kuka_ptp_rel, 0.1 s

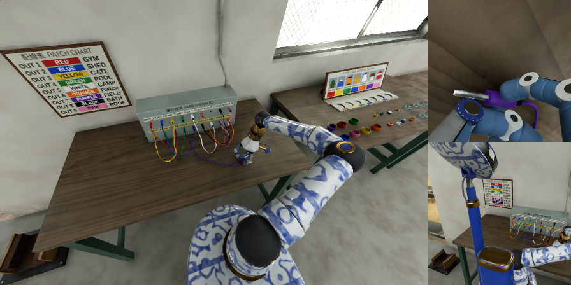R joints 78 73 75 102 -54 75 -100, 436 -157 9, -13 32 -94, -37 86 35, 19, tips 0 28 100, 12 2 133, -12 3 133. Torso joints 484. Base. Camera 15 129 706, 63 -19 -75, -29 -96 0

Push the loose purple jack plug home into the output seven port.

PTP_REL {A1 0.08, A2 0.02, A3 -0.12, A4 0.22, A5 -0.08, A6 -0.21, A7 0.04}
GRIP(4.6)
